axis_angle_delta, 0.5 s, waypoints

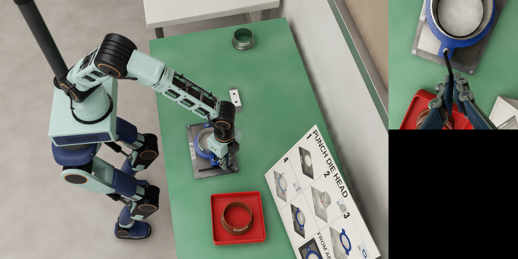R 482 -229 90, -1 -2 -100, 76 65 -2, 4. Base. Camera 446 -937 1446, -4 53 -85, 100 -6 -8

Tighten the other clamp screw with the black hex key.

position: -2.1 -1.1 0.0; rotation: 0.00 0.02 -1.00 25.0; gripper: 0.0
base: 0.0 0.0 0.0
